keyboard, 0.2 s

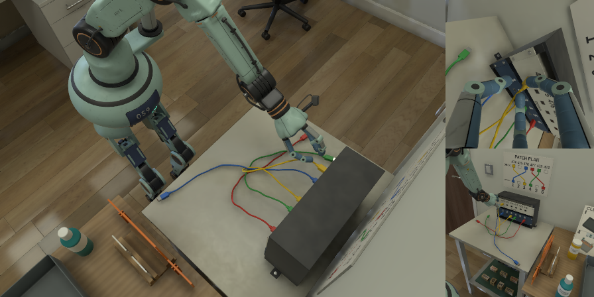R 217 851 492, 63 59 -50, -31 -41 -86, 28, tips 0 -23 146, 17 10 146, -19 12 147. Base. Camera 1016, -4 86 52, 100 5 0

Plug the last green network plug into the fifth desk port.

> d6 f28 w30 i1 q5 j1 z3 index 1 1 1 middle -1 0 0
